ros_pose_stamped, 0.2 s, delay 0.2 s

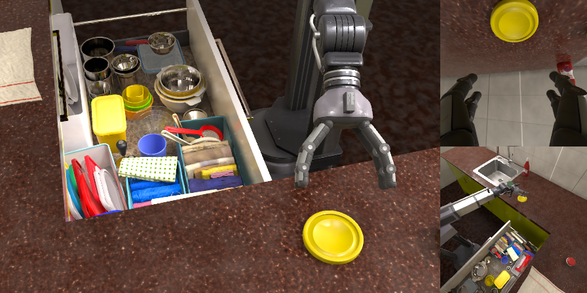R 296 911 1047, 22 81 -54, -97 26 0, 123, tips 18 -70 146, 18 70 147, -18 70 147, -18 -70 147. Camera 634 1370 1726, -18 -64 -75, -97 25 1
pose: {position: {x: 0.2964, y: 0.9112, z: 1.0474}, orientation: {x: -0.534, y: 0.695, z: 0.292, w: 0.382}}
gripper: {position: 0.1234}
thumb: {thumb_x: 0.0184, thumb_y: -0.0699, thumb_z: 0.1465}
index: {index_x: 0.0184, index_y: 0.0696, index_z: 0.1470}
middle: {middle_x: -0.0184, middle_y: 0.0696, middle_z: 0.1470}
ring: {ring_x: -0.0184, ring_y: -0.0696, ring_z: 0.1470}

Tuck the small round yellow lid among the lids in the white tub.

pose: {position: {x: 0.2965, y: 0.9113, z: 1.0017}, orientation: {x: -0.532, y: 0.691, z: 0.297, w: 0.389}}
gripper: {position: 0.1237}
thumb: {thumb_x: 0.0184, thumb_y: -0.0701, thumb_z: 0.1464}
index: {index_x: 0.0184, index_y: 0.0699, index_z: 0.1469}
middle: {middle_x: -0.0184, middle_y: 0.0699, middle_z: 0.1469}
ring: {ring_x: -0.0184, ring_y: -0.0700, ring_z: 0.1469}
